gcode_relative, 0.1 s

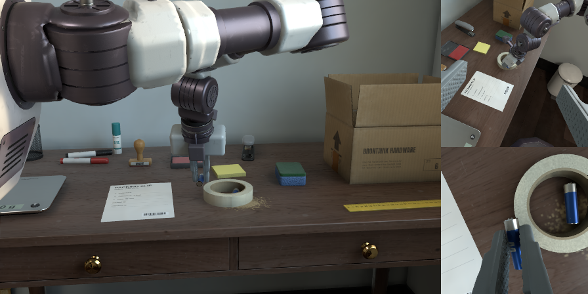R 461 -349 47, 38 -6 -92, -15 -99 0, 13. L 326 -14 463, 28 -82 -50, -96 -28 -8, 104. Camera -460 -310 379, 96 -9 -27, -9 -100 0

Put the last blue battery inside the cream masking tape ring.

T1 G91 G1 X2.2 Y-13.0 Z-0.1 A0.0 B-0.2 C-1.9 S9.2
